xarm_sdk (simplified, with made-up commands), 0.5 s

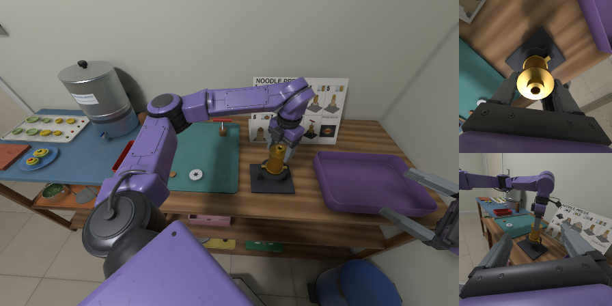R 481 -80 293, 6 100 -7, 94 -3 35, 94. L 524 210 171, 0 -1 -100, -17 -99 1, 66. Base. Camera 108 54 616, 49 46 -74, 69 -73 0
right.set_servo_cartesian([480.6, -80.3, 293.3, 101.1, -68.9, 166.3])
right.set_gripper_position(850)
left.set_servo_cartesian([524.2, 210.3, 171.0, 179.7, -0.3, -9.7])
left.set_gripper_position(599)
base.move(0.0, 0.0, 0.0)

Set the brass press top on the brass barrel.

right.set_servo_cartesian([480.5, -79.9, 293.1, 101.2, -68.9, 166.2])
left.set_servo_cartesian([524.7, 211.7, 170.6, 179.8, -0.7, -85.3])
left.set_gripper_position(527)
